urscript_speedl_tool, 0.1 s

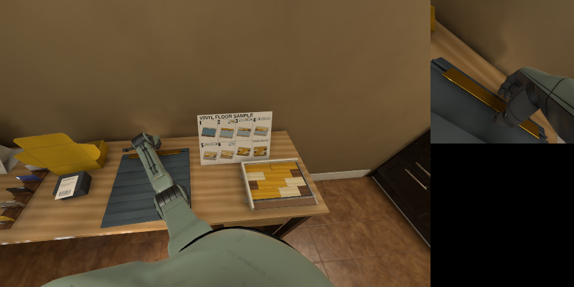R -375 780 619, 0 100 2, -14 -2 99, 46, tips 20 23 149, 31 88 150, 8 88 150, -13 49 80. Base. Head 23 49. Camera 1683, 0 75 66, 100 0 0

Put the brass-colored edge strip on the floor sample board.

speedl(in_tool([-0.001, -0.006, 0.029, 0.00, 0.00, 0.00]), a=5)
rq_move(196)
set_thumb([0.000, 0.034, 0.000])
set_index([0.000, -0.036, 0.000])
set_middle([0.000, -0.032, 0.000])
set_ring([0.000, 0.000, 0.000])
set_base([0.000, 0.000, 0.00])
set_head([0.00, 0.00])
